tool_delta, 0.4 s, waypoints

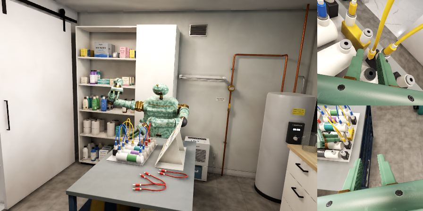R -396 278 1879, -2 67 -74, -100 -8 -4, 28. L -198 548 1605, -80 54 -26, -41 -18 89, 25. Base. Camera 642, 1 17 98, 100 -4 0

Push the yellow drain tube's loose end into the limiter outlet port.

R500500500 L496500525501499498500 B500500500
